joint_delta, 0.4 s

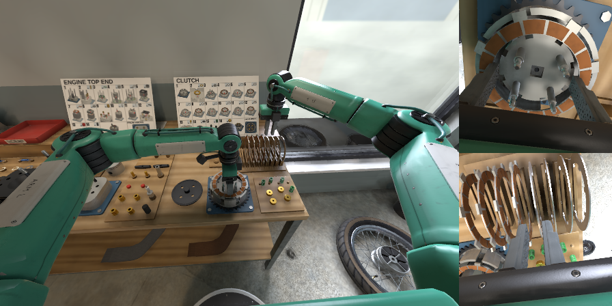R joints 95 33 -87 75 -87 96 43, 706 -224 169, 0 0 -100, -2 -100 0, 17. L joints 88 16 -92 100 88 -88 -5, 520 -30 70, 0 -1 -100, 100 1 0, 87. Torso joints 554. Base. Camera 141 -7 546, 75 -5 -65, -7 -100 0

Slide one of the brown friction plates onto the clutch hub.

R500502500503499499501500 L499501500501498501500509 B500500500
